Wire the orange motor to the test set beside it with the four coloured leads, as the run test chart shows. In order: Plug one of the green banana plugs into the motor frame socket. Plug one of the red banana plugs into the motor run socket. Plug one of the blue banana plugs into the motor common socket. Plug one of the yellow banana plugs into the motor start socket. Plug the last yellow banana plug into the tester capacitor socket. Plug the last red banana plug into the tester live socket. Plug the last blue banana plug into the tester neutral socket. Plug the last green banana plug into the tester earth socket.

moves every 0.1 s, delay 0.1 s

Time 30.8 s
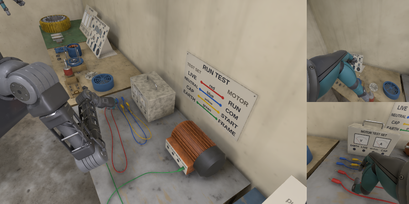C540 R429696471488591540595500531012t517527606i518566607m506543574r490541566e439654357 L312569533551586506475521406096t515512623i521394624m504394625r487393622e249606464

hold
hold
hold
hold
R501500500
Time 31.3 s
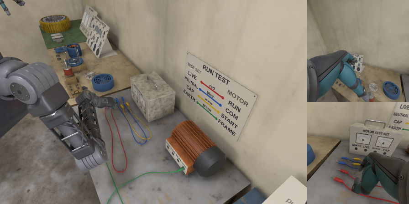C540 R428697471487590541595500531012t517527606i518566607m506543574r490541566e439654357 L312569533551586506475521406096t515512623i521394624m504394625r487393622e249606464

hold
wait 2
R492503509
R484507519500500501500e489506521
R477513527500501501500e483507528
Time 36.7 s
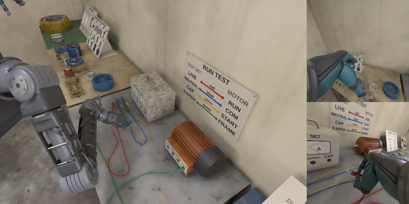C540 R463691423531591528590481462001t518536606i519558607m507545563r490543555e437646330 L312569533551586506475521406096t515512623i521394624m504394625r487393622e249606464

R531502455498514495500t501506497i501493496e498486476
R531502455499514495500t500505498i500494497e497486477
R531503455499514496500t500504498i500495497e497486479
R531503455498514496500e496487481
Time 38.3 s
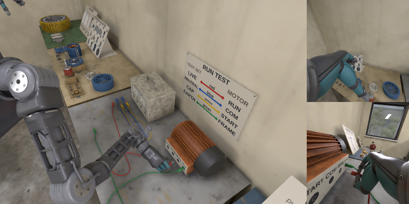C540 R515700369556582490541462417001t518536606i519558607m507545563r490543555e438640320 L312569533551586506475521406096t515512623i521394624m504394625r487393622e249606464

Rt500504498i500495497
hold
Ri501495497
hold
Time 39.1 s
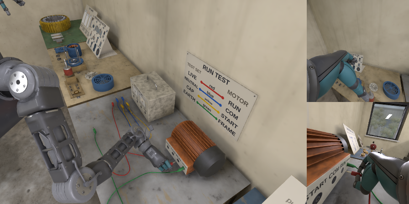C540 R516700370555583490542463417001t518535606i519558607m507545563r490543555e439640321 L312569533551586506475521406096t515512623i521394624m504394625r487393622e249606464

R508500505
R506500504
R505500503
hold
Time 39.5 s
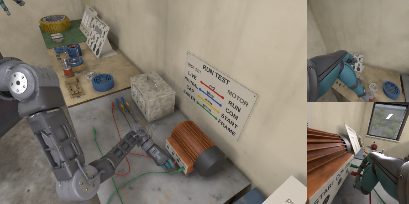C540 R519700372554583490542463417001t518535606i519558607m507545563r490543555e441641323 L312569533551586506475521406096t515512623i521394624m504394625r487393622e249606464

hold
hold
R502500502t501507497i501493496m500500501r500500501
R504500503t501510496i501491495
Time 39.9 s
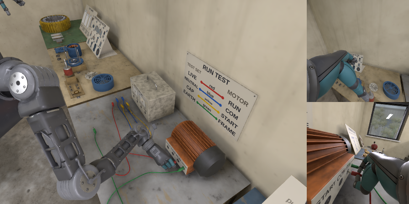C540 R520700372554583490542463417001t518535606i519558607m507545563r490543556e441641323 L312569533551586506475521406096t515512623i521394624m504394625r487393622e249606464

R506499505
R507499505t502512494i503489493
R509498506500501500500t503514493i503486491m500500499r500500499
R509498507t502515491i502484489
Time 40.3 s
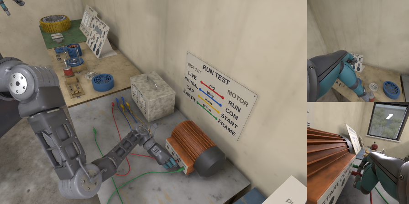C540 R522701373554583489541463417001t517536606i523559608m506545563r490543556e442642325 L312569533551586506475521406096t515512623i521394624m504394625r487393622e249606464

R508498509500501500500t504518490i500482487
R508498508t505519489i503480486
R508498507t505520488i504480485
R508498507501498499500t506520488
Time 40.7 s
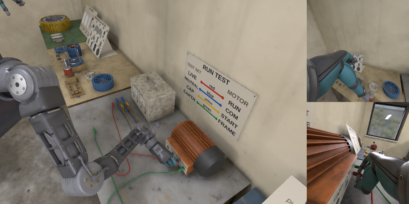C540 R523701374554584488540462417000t516537605i518559607m507545563r490543555e443643328 L312569533551586506475521406096t515512623i521394624m504394625r487393622e249606464

hold
R507497506
hold
hold
R505498505500499501500
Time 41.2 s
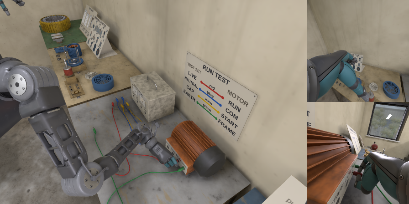C540 R523701374554583489541463417000t516537605i518559607m507545563r490543555e443642327 L312569533551586506475521406096t515512623i521394624m504394625r487393622e249606464

R504499505499500502500
R505498506499501503500
R507498508499502502500
R508498508500499499500e507498504
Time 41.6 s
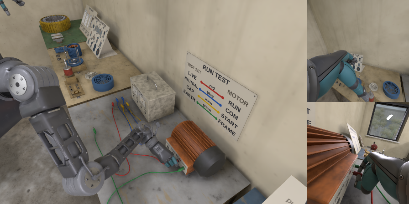C540 R523701374551585488542463417000t516537605i518559608m507545563r490543555e443642328 L312569533551586506475521406096t515512623i521394624m504394625r487393622e249606464

R509498508502495497500
R509498508502496498500t505519488i505480487
R508498508500500500500
hold
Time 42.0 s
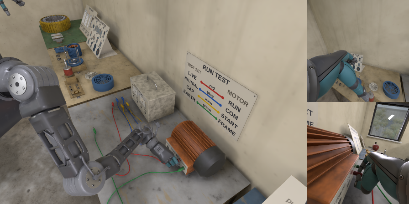C540 R524701375553584489543463418000t516538605i518559608m507545563r490543555e445641327 L312569532551586506475521406096t515512623i521394624m504394625r487393622e249606464

hold
R502499504500500500500
R499500500
R498500499
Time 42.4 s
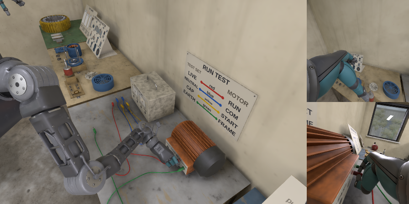C540 R524701375553584488542462418000t516538605i518559608m507545563r490543555e444642328 L312569533551586506475521406096t515512623i521394624m504394625r487393622e249606464

R497500499
hold
hold
R499500501t502515490i503484490
R501500501t501505497i501494497
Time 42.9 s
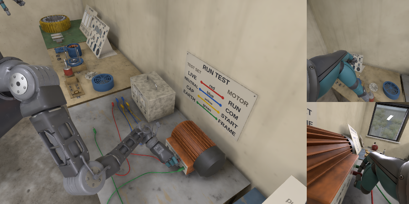C540 R524701374553584488542462418000t517537606i518559608m507545563r490543555e444642327 L312569533551586506475521406096t515512623i521394624m504394625r487393622e249606464

Rt500499500i500501500
R501499501t500497500i499503500
R499498501t500495500i499505500
R497496501t500491502i499507499m500499505r500498505
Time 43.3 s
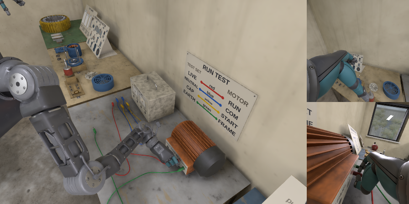C540 R524700375552584488542462418002t517536606i518561608m507545563r490543555e444642327 L312569533551586506475521406096t515512623i521394624m504394625r487393622e249606464

R494491502i499505499m500499506r500499505
R490486504500499500500t501496500i500502500m500500506r500499505
R483479511501496501500m500500506r500499506
R475474520501493502500m500500505e500494491
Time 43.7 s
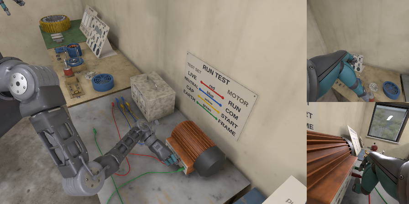C540 R521696376552584489543462418013t517528607i517567608m507544569r490541561e443641325 L312569533551586506475521406096t515512623i521394624m504394625r487393622e249606464

R471475530501489503500m500499504r500499504e503494493
R470478538501486504500e505496498
R471483542501483504500e506499502
R472487545502482504500e508500505
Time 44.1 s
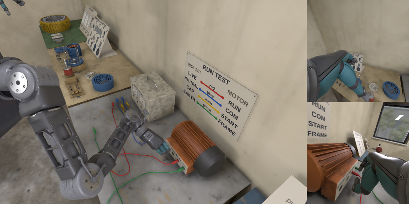C540 R509686390549587499558466426012t518528606i518566608m507543574r490540566e444639324 L312569533551586506475521406096t515512623i521394624m504394625r487393622e249606464

R473491546502481505500e509501508
R473492547502481505500e509501511
R473494547502481505500e509503513
R473496547502481505500e509503515
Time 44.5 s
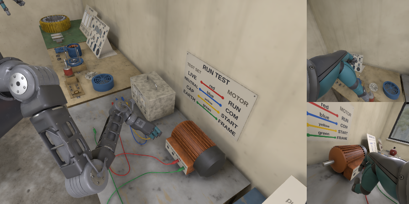C540 R499683407543589512575471441012t518528606i518566608m507543574r490540566e447640327 L312569533551586506475521406096t515512623i521394624m504394625r487393622e249606464

R474497547502481505500e509504517
R473497547503481505500e508504518
R473498547503481506500e508505519
R474499547502481506500e507505521
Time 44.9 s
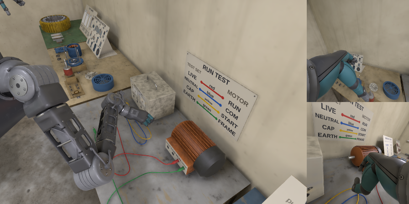C540 R487682429530592526591480465012t518528606i518566608m507543574r490540566e452642336 L312569533551586506475521406096t515512623i521394624m504394625r487393622e249606464

R474501548502480505500e506506522
R474502548502480505500e505506523
R474505547502481505500e505506524
R474507547503481505500e503505525
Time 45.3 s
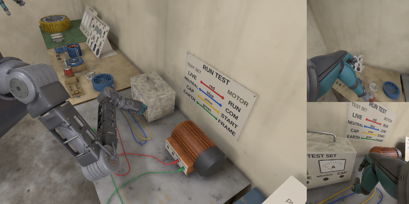C540 R477682447517593534598486488012t518528606i518566608m507543574r490540566e454644343 L312569533551586506475521406096t515512623i521394624m504394625r487393622e249606464

R474510547503481505500e502506525
R474513547502481506500e500506526
R475516546502482506500e499505528
R476518545502483505500e498504528
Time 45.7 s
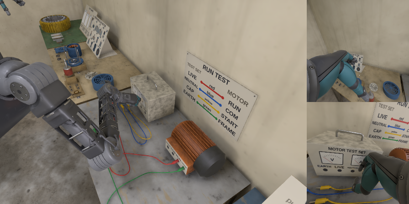C540 R466686466501592539599493514012t518528606i518566608m507543574r490540566e455647354 L312569533551586506475521406096t515512623i521394624m504394625r487393622e249606464

R479519540502484504500
R482519535502486504500
R486516527502489503500
R490513519501492502500
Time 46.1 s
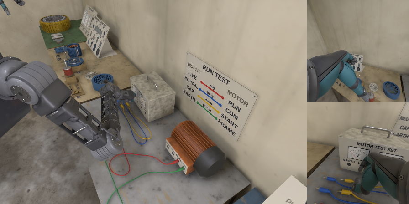C540 R455694485485591540593499537012t518528606i518566608m507543574r490540566e453648367 L312569533551586506475521406096t515512623i521394624m504394625r487393622e249606464

R495507510
R498503503500499501500
R500500500
hold
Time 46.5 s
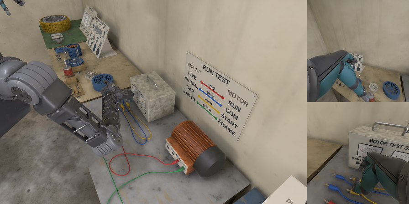C540 R453697489481590539591500542012t518528606i518566608m507543574r490540566e453649369 L312569533551586506475521406096t515512623i521394624m504394625r487393622e249606464

hold
hold
R495504512
R490508523501500500500
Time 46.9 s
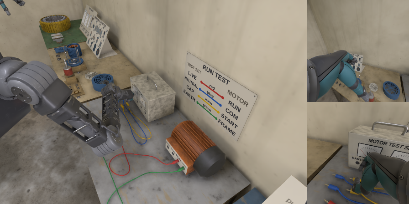C540 R453697490481590539591500542012t518528606i518566608m507543574r490540566e452649370 L312569533551586506475521406096t515512623i521394624m504394625r487393622e249606464

R486514533
R486519532
R489521524
R493520515e491501517
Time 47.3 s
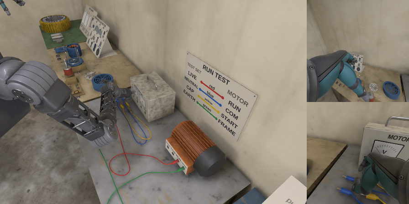C540 R448703501481590540591500542012t518528606i518566608m507543574r490540566e446651380 L312569533551586506475521406096t515512623i521394624m504394625r487393622e249606464

R497518507
R500514502
R500511500
R500509499
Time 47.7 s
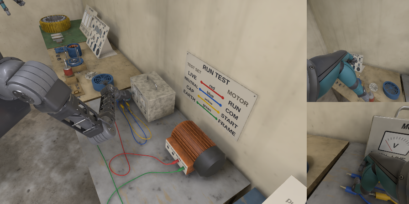C540 R447709504481590540591500542012t518528606i518566608m507543574r490540566e443651385 L312569533551586506475521406096t515512623i521394624m504394625r487393622e249606464

R498509498t499500501
hold
hold
R498502497t498499501
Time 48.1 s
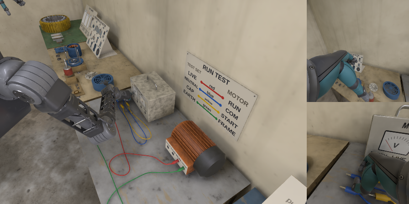C540 R447709504481589540591501542011t518528606i518566608m507543574r490540566e443651385 L312569533551586506475521406096t515512623i521394624m504394625r487393622e249606464

R499494496
R502483491
R506474486
R509475482t501500500
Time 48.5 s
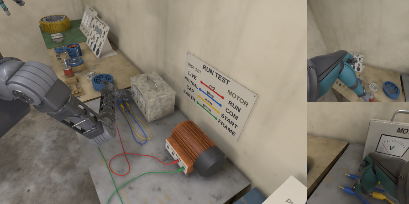C540 R448703501481590540591500542012t517528607i518566608m507543574r490540566e446651381 L312569533551586506475521406096t515512623i521394624m504394625r487393622e249606464

R509481481
R507488483t501500499e514495483
R506491488
R504496493
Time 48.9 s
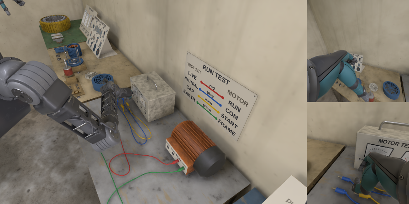C540 R451698495481590540591500542012t518528606i518566608m507543574r490540566e450650375 L312569533551586506475521406096t515512623i521394624m504394625r487393622e249606464

hold
hold
hold
R496504510499499499500
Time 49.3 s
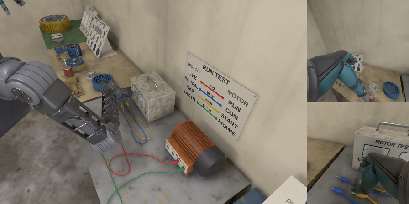C540 R452697494481590540591500542012t518528606i518566608m507543574r490540566e451649373 L312569533551586506475521406096t515512623i521394624m504394625r487393622e249606464

R492508519498498499500
R489514526498498499500
R490519524498498498500
R493521517
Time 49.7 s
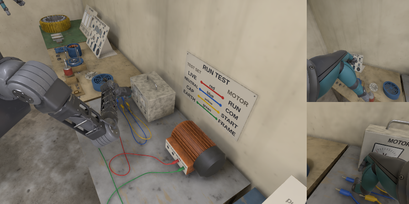C540 R448702502482591537589500545012t518528606i518566608m507543574r490540566e447650383 L312569533551586506475521406096t515512623i521394624m504394625r487393622e249606464

R495518511499500499500
R498516504499500500500
R498514501
R499511499
